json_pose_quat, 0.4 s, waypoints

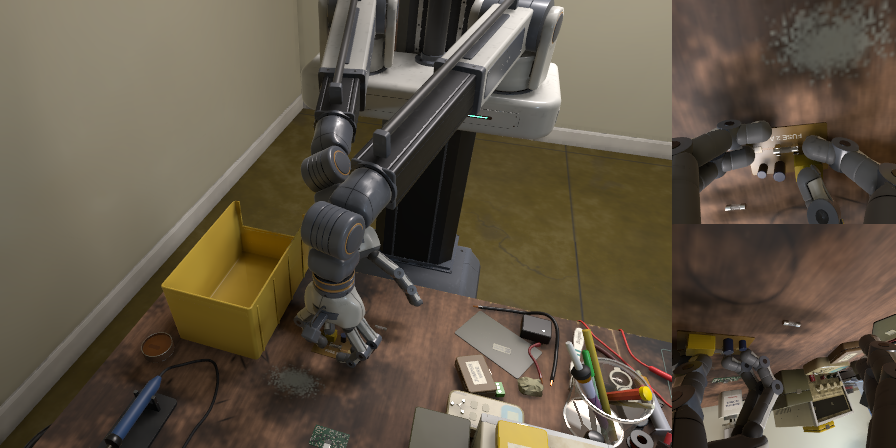R 644 33 43, 50 48 -72, -54 82 17, 126, tips 0 -75 146, 12 74 147, -12 74 147. L 710 -9 2, 3 1 -100, -19 -98 -2, 30, tips 0 23 129, 12 -18 130, -12 -31 130. Camera 1164 144 638, -75 -25 -62, -31 95 0
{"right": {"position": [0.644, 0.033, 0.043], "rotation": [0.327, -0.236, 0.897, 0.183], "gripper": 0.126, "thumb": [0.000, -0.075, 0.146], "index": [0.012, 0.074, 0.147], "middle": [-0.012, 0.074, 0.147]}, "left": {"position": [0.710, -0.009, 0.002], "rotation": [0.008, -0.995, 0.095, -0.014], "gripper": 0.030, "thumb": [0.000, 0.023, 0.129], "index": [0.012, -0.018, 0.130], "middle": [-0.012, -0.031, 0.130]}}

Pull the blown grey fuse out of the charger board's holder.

{"right": {"position": [0.643, 0.035, 0.027], "rotation": [0.302, -0.218, 0.901, 0.221], "gripper": 0.116, "thumb": [0.000, -0.070, 0.147]}, "left": {"position": [0.711, -0.010, -0.001], "rotation": [0.059, -0.994, 0.095, -0.011], "gripper": 0.024, "thumb": [0.000, 0.020, 0.130], "index": [0.012, -0.019, 0.130], "middle": [-0.012, -0.021, 0.130]}}
